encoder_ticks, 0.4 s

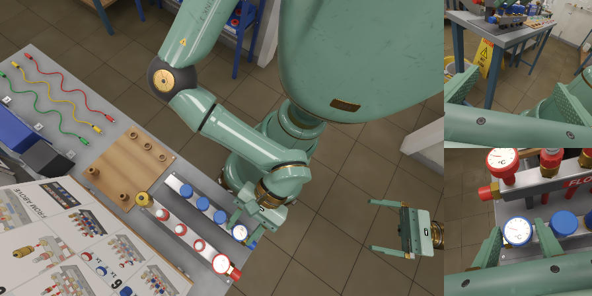R joints 45 26 -90 98 34 -103 -42, 446 -140 91, 64 -24 -73, -35 -94 -1, 48. L joints 7 30 -19 57 147 -99 92, 327 215 54, 7 -97 -21, -99 -8 6, 110. Torso joints 489. Base. Camera 484 -210 673, -38 -5 -92, -26 96 6
2560,2348,1020,3164,2432,873,1567,48,2125,2393,1829,2701,3722,927,3098,110,489,0,0,2048

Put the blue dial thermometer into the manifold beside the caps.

2601,2445,1048,3333,2509,805,1540,91,2126,2393,1829,2700,3721,926,3097,110,489,0,0,2048
